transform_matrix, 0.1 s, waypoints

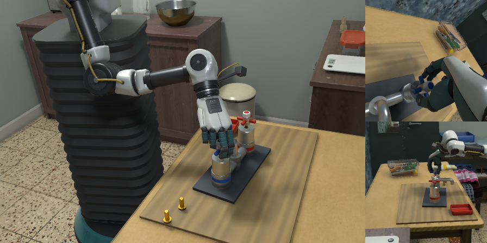R 457 -457 137, 0 0 -100, 38 -93 0, 39, tips 15 20 124, 24 73 125, 6 74 125, -10 40 66, -21 39 60. Base. Camera 512 -1253 682, -16 85 -50, 99 15 -7
matrix: 0.927 0.376 0.001 0.457 0.376 -0.927 0.000 -0.457 0.001 0.000 -1.000 0.137; gripper: 0.039; thumb: 0.015 0.020 0.124; index: 0.024 0.073 0.125; middle: 0.006 0.074 0.125; ring: -0.010 0.040 0.066; little: -0.021 0.039 0.060
base: 0.000 0.000 0.000

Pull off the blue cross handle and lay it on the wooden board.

matrix: 0.932 0.363 0.000 0.457 0.363 -0.932 0.000 -0.458 0.000 0.000 -1.000 0.138; gripper: 0.037; thumb: 0.015 0.022 0.124; index: 0.024 0.071 0.125; middle: 0.006 0.071 0.125; little: -0.022 0.039 0.060
